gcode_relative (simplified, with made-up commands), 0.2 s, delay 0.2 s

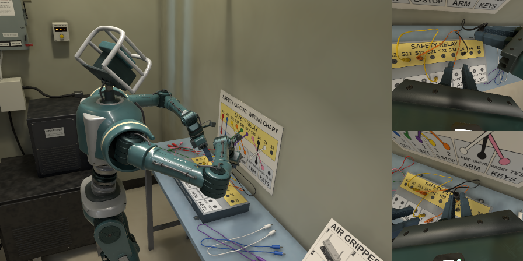R 532 -113 1041, 51 38 -77, 58 -81 -2, 13. L 453 -35 1051, 40 -28 -87, -33 -93 15, 21. Base. Camera -130 -1184 1774, 37 83 -42, 92 -39 3

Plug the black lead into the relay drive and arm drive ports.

T1 G91 G1 X-44.8 Y-0.4 Z-0.9 A0.4 B-1.2 C-1.7 S0.2
T2 G91 G1 X-8.4 Y46.1 Z11.8 A-2.1 B2.8 C-0.6 S21.3
